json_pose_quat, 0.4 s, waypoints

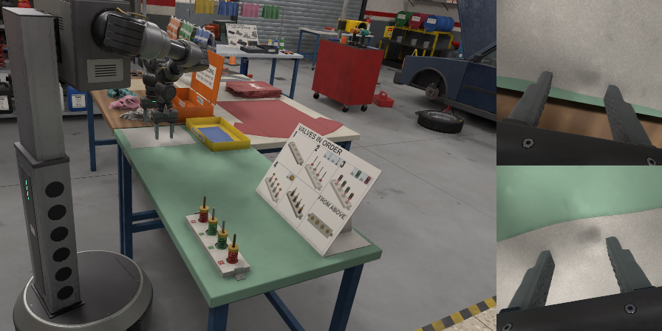R 419 72 42, 0 0 -100, -97 26 0, 56. L 474 266 43, 0 0 -100, -96 26 0, 56. Base. Camera -495 -1384 697, 65 64 -41, 73 -67 11
{"right": {"position": [0.419, 0.072, 0.042], "rotation": [0.002, 0.608, -0.794, 0.000], "gripper": 0.056}, "left": {"position": [0.474, 0.266, 0.043], "rotation": [0.001, -0.607, 0.795, -0.001], "gripper": 0.056}, "base": [0.000, 0.000, 0.000]}

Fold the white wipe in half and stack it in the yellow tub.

{"right": {"position": [0.420, 0.072, 0.013], "rotation": [0.001, 0.608, -0.794, 0.000]}, "left": {"position": [0.474, 0.266, 0.014]}}
